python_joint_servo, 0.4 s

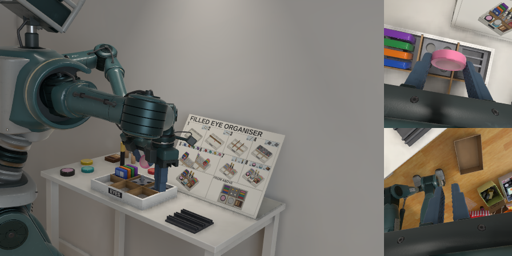R joints 103 82 -115 136 -98 80 58, 298 -302 159, 0 0 -100, -5 -100 0, 13. L joints 102 6 -122 110 -115 73 129, 423 26 123, 45 15 -88, 30 -95 -1, 51. Torso joints 400. Base. Camera -296 -1292 604, 56 80 -23, 83 -56 7
right.servo_j([1.797, 1.425, -2.010, 2.381, -1.702, 1.397, 1.010])
right.gripper.move(0.013)
left.servo_j([1.779, 0.112, -2.133, 1.929, -1.999, 1.281, 2.249])
left.gripper.move(0.051)
torso.move(0.400)
base.move(0.000, 0.000, 0.000)

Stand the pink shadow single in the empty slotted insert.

right.servo_j([1.822, 1.424, -2.032, 2.382, -1.697, 1.396, 1.010])
left.servo_j([1.574, -0.159, -2.228, 1.630, -2.310, 1.470, 2.390])
left.gripper.move(0.046)
torso.move(0.399)
